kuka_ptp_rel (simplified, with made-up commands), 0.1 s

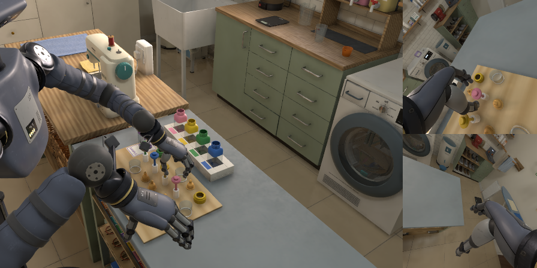R joints 41 75 -13 118 72 -90 31, 474 -385 378, 0 0 -100, 100 0 0, 96, tips 15 -12 123, 21 106 124, 4 106 125, -13 107 122, -28 104 102. L joints 41 34 -59 113 22 -82 57, 515 102 123, 0 0 -100, -100 10 0, 48, tips 15 -15 124, 24 -78 126, 6 -78 125, -10 -41 66, -21 -39 60. Torso joints 818. Base. Camera 507 -902 987, 7 82 -57, 100 -6 4

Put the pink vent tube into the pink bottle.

R: PTP_REL {A1 0.20, A2 -0.08, A3 -0.05, A4 -0.05, A5 0.01, A6 -0.15, A7 -0.03}
L: PTP_REL {A1 -0.19, A2 0.17, A3 -0.80, A4 -0.71, A5 -0.45, A6 1.16, A7 0.44}
L: GRIP(46.8)
L: SET_thumb({thumb_x -0.1, thumb_y -2.4, thumb_z 0.0})
L: SET_index({index_x 0.0, index_y 2.5, index_z 0.0})
L: SET_middle({middle_x 0.0, middle_y 2.0, middle_z 0.0})
